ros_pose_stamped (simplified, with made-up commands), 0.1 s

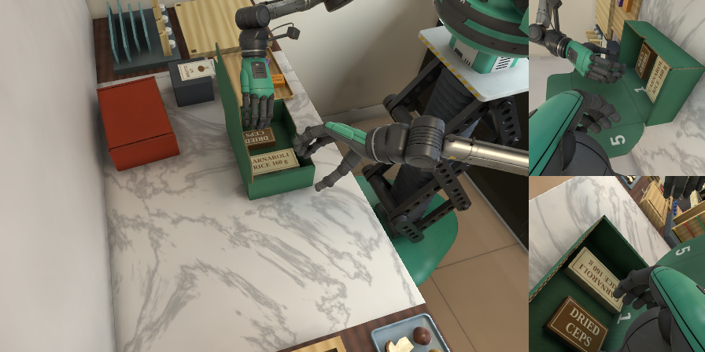R 548 -40 105, 18 -1 -98, 0 100 -1, 67, tips 15 6 124, 21 88 125, 4 88 125, -12 88 122, -27 90 109. L 511 225 188, 71 -3 -71, 2 100 -1, 68, tips 15 -5 125, 21 -88 125, 4 -88 125, -13 -89 122, -28 -90 109. Base. Camera 743 661 779, -18 -59 -79, -96 29 0
right_pose: {position: {x: 0.5479, y: -0.0404, z: 0.1047}, orientation: {x: -0.001, y: 0.996, z: -0.007, w: 0.092}}
right_gripper: {position: 0.0670}
right_thumb: {thumb_x: 0.0151, thumb_y: 0.0057, thumb_z: 0.1243}
right_index: {index_x: 0.0212, index_y: 0.0876, index_z: 0.1250}
right_middle: {middle_x: 0.0036, middle_y: 0.0878, middle_z: 0.1255}
right_ring: {ring_x: -0.0125, ring_y: 0.0884, ring_z: 0.1220}
right_little: {little_x: -0.0275, little_y: 0.0902, little_z: 0.1085}
left_pose: {position: {x: 0.5106, y: 0.2246, z: 0.1876}, orientation: {x: 0.008, y: 0.923, z: -0.011, w: 0.383}}
left_gripper: {position: 0.0678}
left_thumb: {thumb_x: 0.0145, thumb_y: -0.0052, thumb_z: 0.1248}
left_index: {index_x: 0.0211, index_y: -0.0880, index_z: 0.1254}
left_middle: {middle_x: 0.0037, middle_y: -0.0879, middle_z: 0.1253}
left_ring: {ring_x: -0.0126, ring_y: -0.0886, ring_z: 0.1217}
left_little: {little_x: -0.0275, little_y: -0.0902, little_z: 0.1089}
base: {forward: 0.0000, left: 0.0000, turn_left: 0.000}

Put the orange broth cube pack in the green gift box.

right_pose: {position: {x: 0.5421, y: -0.0856, z: 0.1216}, orientation: {x: -0.001, y: 0.996, z: -0.007, w: 0.089}}
right_gripper: {position: 0.0671}
right_thumb: {thumb_x: 0.0155, thumb_y: 0.0060, thumb_z: 0.1243}
right_index: {index_x: 0.0212, index_y: 0.0877, index_z: 0.1250}
right_middle: {middle_x: 0.0036, middle_y: 0.0879, middle_z: 0.1255}
right_ring: {ring_x: -0.0124, ring_y: 0.0885, ring_z: 0.1220}
right_little: {little_x: -0.0275, little_y: 0.0901, little_z: 0.1085}
left_pose: {position: {x: 0.5105, y: 0.2243, z: 0.1876}, orientation: {x: 0.008, y: 0.923, z: -0.010, w: 0.383}}
left_gripper: {position: 0.0673}
left_thumb: {thumb_x: 0.0146, thumb_y: -0.0054, thumb_z: 0.1243}
left_index: {index_x: 0.0215, index_y: -0.0879, index_z: 0.1250}
left_middle: {middle_x: 0.0041, middle_y: -0.0884, middle_z: 0.1253}
left_ring: {ring_x: -0.0126, ring_y: -0.0882, ring_z: 0.1215}
left_little: {little_x: -0.0276, little_y: -0.0900, little_z: 0.1087}
base: {forward: -0.0001, left: 0.0000, turn_left: 0.000}
